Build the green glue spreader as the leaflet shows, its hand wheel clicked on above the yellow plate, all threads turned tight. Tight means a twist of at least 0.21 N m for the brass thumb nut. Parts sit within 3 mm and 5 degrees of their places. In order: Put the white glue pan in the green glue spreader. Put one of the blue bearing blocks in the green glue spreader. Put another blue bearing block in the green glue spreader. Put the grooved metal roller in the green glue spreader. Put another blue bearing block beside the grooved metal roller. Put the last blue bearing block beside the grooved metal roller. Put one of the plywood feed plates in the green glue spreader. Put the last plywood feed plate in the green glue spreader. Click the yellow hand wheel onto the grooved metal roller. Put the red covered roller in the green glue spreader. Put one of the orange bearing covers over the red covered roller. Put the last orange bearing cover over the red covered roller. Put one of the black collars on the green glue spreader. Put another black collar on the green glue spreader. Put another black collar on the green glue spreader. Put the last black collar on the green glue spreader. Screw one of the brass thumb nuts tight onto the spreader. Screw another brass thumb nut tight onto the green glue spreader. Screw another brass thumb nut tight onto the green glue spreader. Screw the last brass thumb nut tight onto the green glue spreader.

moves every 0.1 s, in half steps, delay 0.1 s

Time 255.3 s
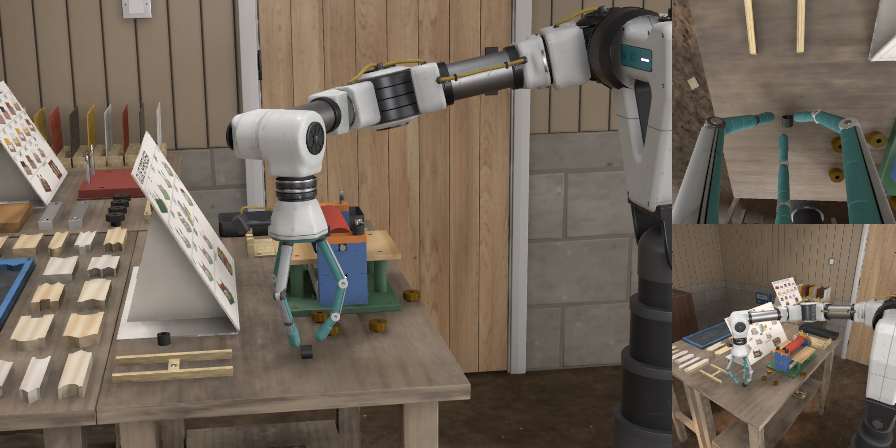C514 R487640641502600496553502585034t500476699i520512699m479511699e525564724

R498492501508586493500
R498494501508586493500
R498496501507584496500
R498496501507580496500
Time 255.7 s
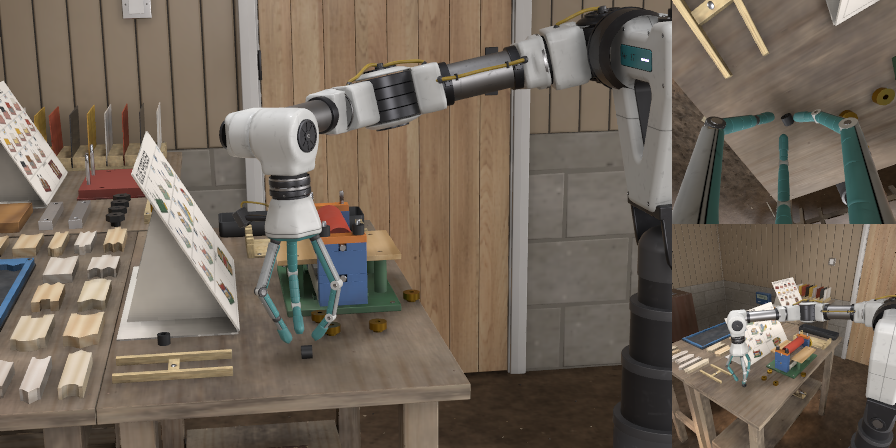C514 R487639641505600498585497552034t500476699i520512699m479511699e525564722

R498498501507570496500
R500500500506556498500
R500504500504540499500
R502506499504528499500
